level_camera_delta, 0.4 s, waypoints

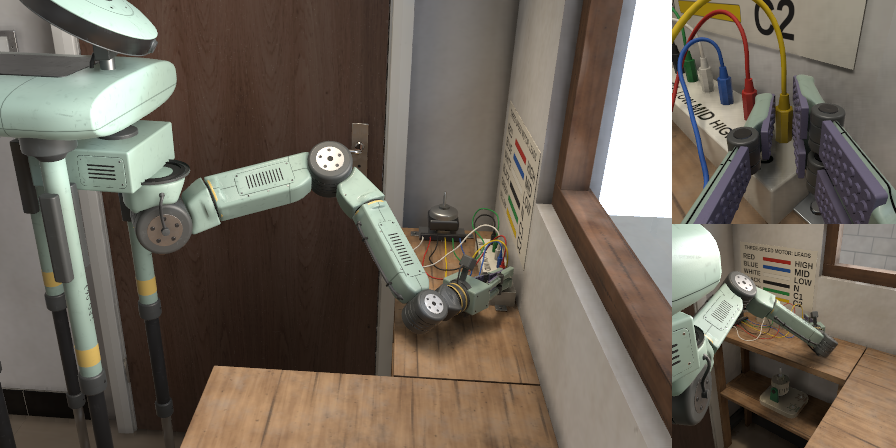R 362 706 1258, 76 4 65, 65 -1 -76, 12. Base. Camera 769, 0 42 91, 100 -1 0

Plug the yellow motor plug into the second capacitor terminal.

R499496501501499500514 B499500500
